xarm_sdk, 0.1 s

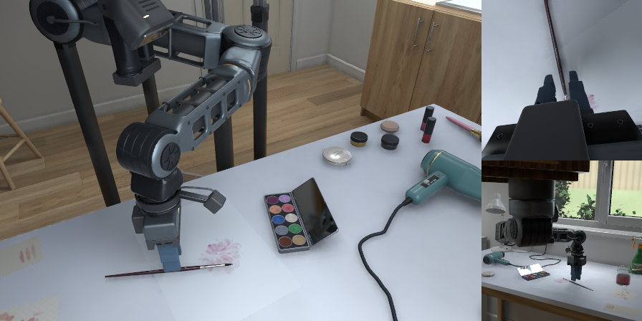R 626 373 37, 0 1 -100, -91 -41 -1, 24. Camera 997 641 545, -77 -28 -57, -32 95 -3
arm.set_servo_cartesian([626.5, 373.1, 36.7, -179.7, 0.4, -65.6])
arm.set_gripper_position(218)

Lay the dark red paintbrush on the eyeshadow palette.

arm.set_servo_cartesian([626.2, 372.9, 30.9, -179.7, 0.4, -66.0])
